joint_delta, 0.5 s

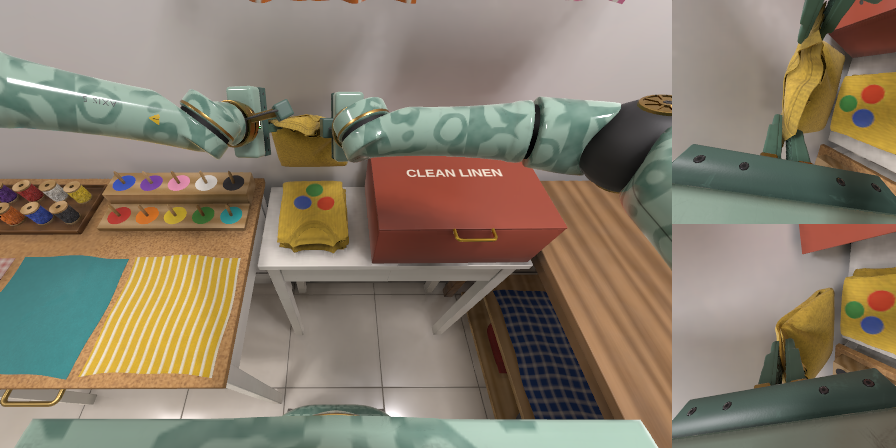R joints 91 17 -99 89 43 -69 -160, 648 2 277, 82 21 -53, -54 0 -84, 7. L joints 111 33 -126 102 33 -45 31, 643 122 289, 81 -27 -52, -55 -1 -84, 7. Torso joints 329. Base. Head 0 54. Camera 143 0 634, 58 0 -81, 0 -100 0

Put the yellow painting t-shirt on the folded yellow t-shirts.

R462446424368410619529497 L381476525394387543523498 B500500500
